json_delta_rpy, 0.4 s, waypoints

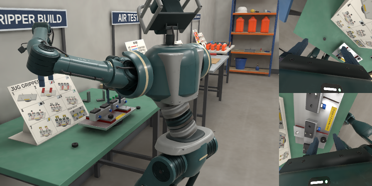R 375 18 144, -1 1 -100, -66 -75 0, 48. L 381 383 316, 0 0 -100, 71 -71 0, 110. Base. Camera -687 928 578, 67 -69 -27, -72 -69 0

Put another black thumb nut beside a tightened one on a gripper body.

{"right": {"position": {"x": 48.9, "y": -123.1, "z": 8.0}, "rotation": {"roll": 0.3, "pitch": -0.2, "yaw": 25.5}}, "left": {"position": {"x": 0.1, "y": -0.3, "z": 0.2}}}
